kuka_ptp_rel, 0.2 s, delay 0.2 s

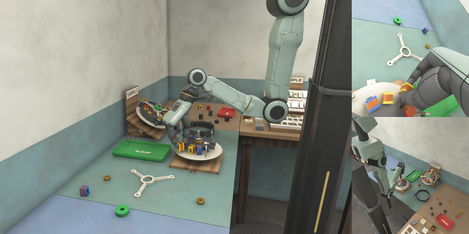R joints -16 -5 124 13 -95 -25, 430 160 106, -12 -11 -99, 70 70 -17, 6, tips 21 40 149, 21 77 150, 8 54 76, -14 51 67. Torso joints 715. Base. Camera 204 1029 512, 26 -91 -32, -96 -27 0

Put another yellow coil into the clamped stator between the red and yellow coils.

GRIP(0.0)
